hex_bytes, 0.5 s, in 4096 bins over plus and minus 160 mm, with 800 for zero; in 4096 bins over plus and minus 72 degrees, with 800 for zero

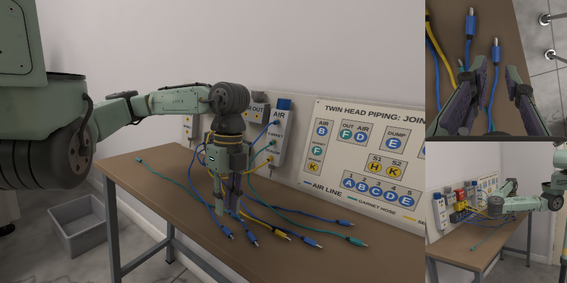R 55 282 413, 6 99 -10, -83 0 -55, 24. Base. Camera 353, 2 29 96, 100 -8 0

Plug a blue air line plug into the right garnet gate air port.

7D87FB8C67FE80080FCD7800800800
